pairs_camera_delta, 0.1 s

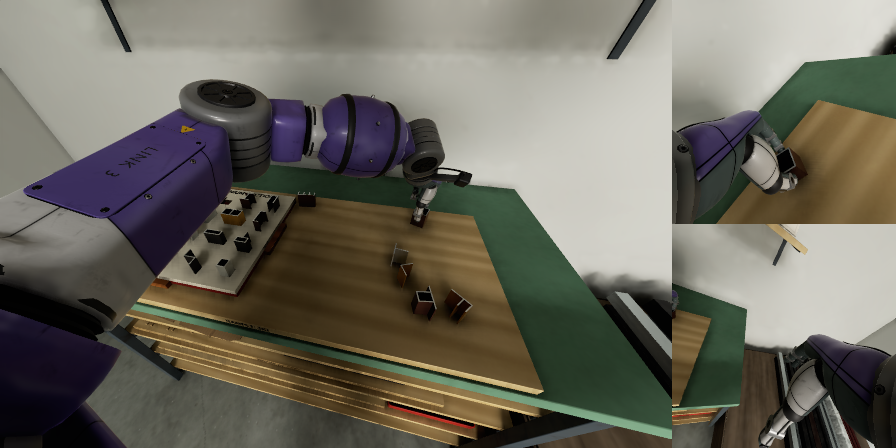R 422 25 12, 0 76 65, 67 -48 57, 96, tips 15 -12 123, 21 106 124, 4 106 125, -13 107 122. L 214 -30 564, 0 77 64, -57 53 -63, 16, tips 15 -25 124, 15 -68 126, 6 -43 73, -10 -41 65. Base. Head 27 40. Camera 392, 0 -77 -64

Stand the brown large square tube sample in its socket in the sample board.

R: position x=+0 y=+0 z=+0 | L: position x=+0 y=-1 z=-1 grip=-15 thumb thumb_x=+1 thumb_y=-8 thumb_z=-2 index index_x=+1 index_y=+8 index_z=-2 middle middle_x=+0 middle_y=+0 middle_z=-3 ring ring_x=+0 ring_y=+0 ring_z=-3 | base forward=+0 left=+0 turn_left=+0.0 | head pan=+0.0 tilt=-0.1
